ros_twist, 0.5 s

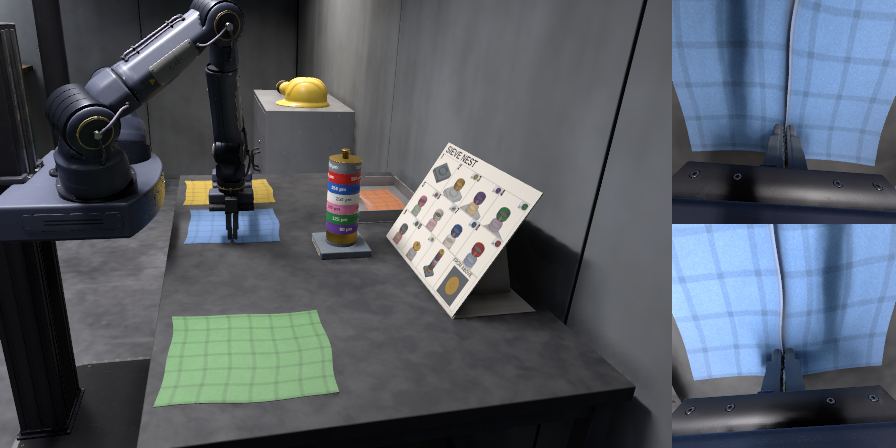R 347 -27 14, 0 0 -100, 100 -4 0, 3. L 356 157 14, 1 0 -100, -100 4 -1, 2. Base. Camera 311 -1297 552, 22 90 -37, 97 -22 5

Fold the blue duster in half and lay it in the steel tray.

right_twist: {linear: {x: 0.001, y: 0.000, z: 0.081}, angular: {x: 0.00, y: 0.00, z: 0.00}}
right_gripper: {position: 0.000}
left_twist: {linear: {x: 0.000, y: 0.001, z: 0.081}, angular: {x: 0.00, y: 0.00, z: 0.00}}
left_gripper: {position: 0.000}
cmd_vel: {linear: {x: 0.000, y: 0.000}, angular: {z: 0.000}}
